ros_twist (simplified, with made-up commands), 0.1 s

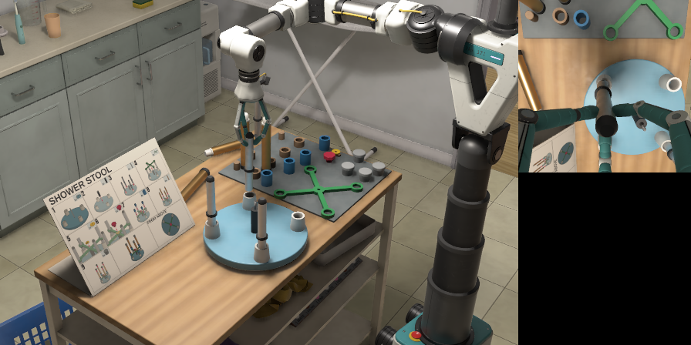R 427 -512 274, 1 1 -100, 34 94 1, 17, tips 0 -14 197, 14 9 199, -13 8 199. Base. Camera 1700 924 1383, -57 -62 -54, -74 67 0

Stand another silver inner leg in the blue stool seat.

twist: {linear: {x: 0.007, y: -0.002, z: -0.051}, angular: {x: 0.07, y: -0.03, z: -0.07}}
gripper: {position: 0.059}
thumb: {thumb_x: 0.000, thumb_y: 0.000, thumb_z: 0.000}
index: {index_x: 0.000, index_y: 0.000, index_z: 0.000}
middle: {middle_x: 0.000, middle_y: 0.000, middle_z: 0.000}
cmd_vel: {linear: {x: 0.000, y: 0.000}, angular: {z: 0.00}}
